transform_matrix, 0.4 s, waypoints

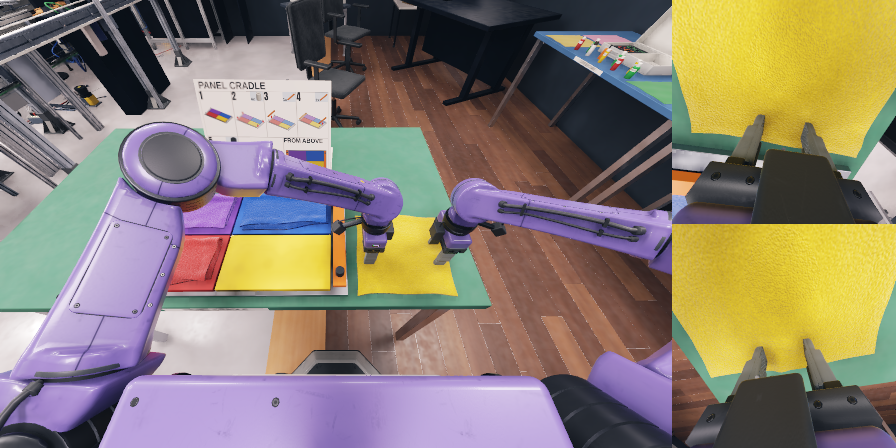R 422 -278 15, 0 0 -100, 100 -1 0, 53. L 425 -89 16, 0 0 -100, -100 1 0, 54. Base. Head 0 54. Camera 121 0 560, 58 0 -81, 0 -100 0
right matrix: 0.013 1.000 -0.002 0.422 1.000 -0.013 -0.003 -0.278 -0.003 -0.002 -1.000 0.015; gripper: 0.053
left matrix: -0.012 -1.000 0.003 0.425 -1.000 0.012 0.002 -0.089 -0.002 -0.003 -1.000 0.016; gripper: 0.054
base: 0.000 0.000 0.000
head: 0.002 0.949

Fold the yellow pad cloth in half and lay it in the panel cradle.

right matrix: 0.013 1.000 -0.004 0.423 1.000 -0.013 -0.003 -0.278 -0.003 -0.004 -1.000 0.015; gripper: 0.056
left matrix: -0.012 -1.000 0.002 0.426 -1.000 0.012 0.003 -0.089 -0.003 -0.002 -1.000 0.015; gripper: 0.056
